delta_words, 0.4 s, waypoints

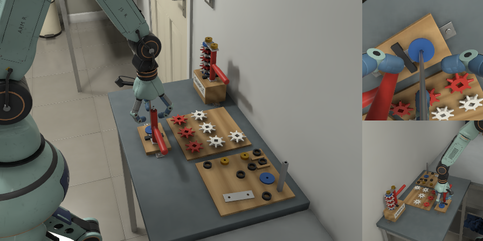R -97 694 927, 2 100 3, 68 -3 73, 46, tips 0 -31 132, 27 15 133, -27 15 132. Base. Camera 771, 0 61 79, 100 0 0

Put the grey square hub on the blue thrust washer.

R right 0 open 48t500472515i525514515m475514515 B500500500
